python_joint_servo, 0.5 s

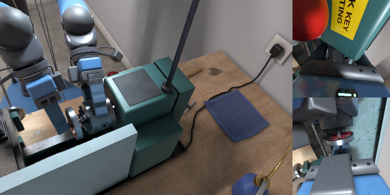R joints -18 39 65 -2 -71 -75, 747 -9 201, 54 13 -83, 84 1 54, 10. L joints -12 23 81 -3 -49 -81, 744 77 199, 82 -14 -56, 57 0 82, 81. Torso joints 819. Camera 1053 -46 682, -48 41 -78, 50 85 14
right.servo_j([-0.314, 0.687, 1.141, -0.041, -1.241, -1.301])
right.gripper.move(0.010)
left.servo_j([-0.216, 0.405, 1.422, -0.047, -0.853, -1.415])
left.gripper.move(0.081)
torso.move(0.819)

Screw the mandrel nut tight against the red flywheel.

right.servo_j([-0.302, 0.730, 1.085, -0.005, -1.286, -1.311])
right.gripper.move(0.022)
left.servo_j([-0.217, 0.407, 1.419, -0.047, -0.852, -1.415])
left.gripper.move(0.072)
